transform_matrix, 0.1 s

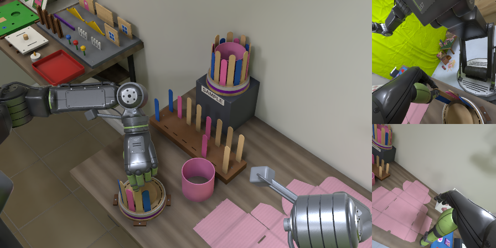R 453 -319 399, 0 0 -100, 100 0 0, 96, tips 15 -12 123, 21 106 124, 4 106 125, -13 107 122, -28 104 102. L 402 117 152, -7 -11 -99, 59 79 -14, 0, tips 16 -42 124, 18 -54 126, 7 -45 63, -10 -43 56, -22 -42 51. Base. Camera 72 -393 1015, 48 49 -73, 71 -70 0
right matrix: 0.000 1.000 -0.002 0.453 1.000 0.000 -0.001 -0.319 -0.001 -0.002 -1.000 0.399; gripper: 0.096; thumb: 0.015 -0.012 0.123; index: 0.021 0.106 0.124; middle: 0.004 0.106 0.125; ring: -0.013 0.107 0.122; little: -0.028 0.104 0.102
left matrix: -0.801 0.593 -0.074 0.402 0.598 0.793 -0.115 0.117 -0.009 -0.136 -0.991 0.152; gripper: 0.000; thumb: 0.016 -0.042 0.124; index: 0.018 -0.054 0.126; middle: 0.007 -0.045 0.063; ring: -0.010 -0.043 0.056; little: -0.022 -0.042 0.051
base: 0.000 0.000 0.000

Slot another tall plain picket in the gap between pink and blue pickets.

right matrix: 0.000 1.000 -0.001 0.453 1.000 0.000 -0.002 -0.319 -0.002 -0.001 -1.000 0.399
left matrix: -0.804 0.592 -0.061 0.399 0.595 0.796 -0.108 0.116 -0.015 -0.123 -0.992 0.151; thumb: 0.018 -0.052 0.121; index: 0.019 -0.044 0.122
